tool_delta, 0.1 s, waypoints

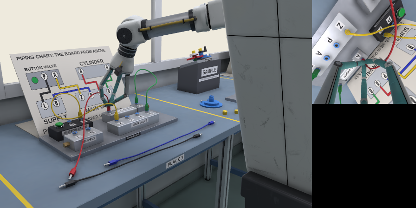R -167 304 1003, -33 92 21, -77 -40 50, 0, tips 0 -2 196, 7 4 199, -8 4 199. Base. Camera 1187, 0 29 96, 100 -1 0

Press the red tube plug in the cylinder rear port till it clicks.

R500501493501499501500t500492501i499499498m501499498 B500499500
